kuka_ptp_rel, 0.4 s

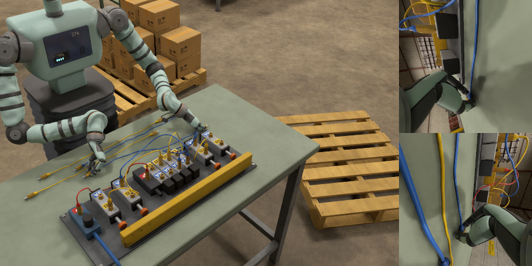R joints 24 17 -53 102 18 -130 76, 412 -154 11, 7 -70 -71, 100 10 0, 2, tips 13 28 104, 13 50 105, 5 37 60. L joints 16 29 -24 97 8 -93 40, 482 355 11, 3 71 -71, -100 6 1, 3, tips 13 -27 104, 13 -49 106, 6 -37 61. Torso joints 351. Base. Camera 1435 -538 1036, -57 53 -63, 67 75 2

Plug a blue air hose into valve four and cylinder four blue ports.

R: PTP_REL {A1 -1.03, A2 -1.47, A3 3.51, A4 4.40, A5 1.06, A6 -2.49, A7 -0.57}
R: GRIP(0.0)
R: SET_thumb({thumb_x -0.2, thumb_y -1.0, thumb_z 1.1})
R: SET_index({index_x -0.1, index_y -0.3, index_z 0.6})
R: SET_middle({middle_x 0.0, middle_y 0.1, middle_z -2.5})
L: PTP_REL {A1 -3.87, A2 0.21, A3 3.20, A4 6.46, A5 2.90, A6 -2.00, A7 0.92}
L: GRIP(0.0)
L: SET_thumb({thumb_x 0.0, thumb_y -1.1, thumb_z -0.7})
L: SET_middle({middle_x 0.0, middle_y -0.2, middle_z -3.7})
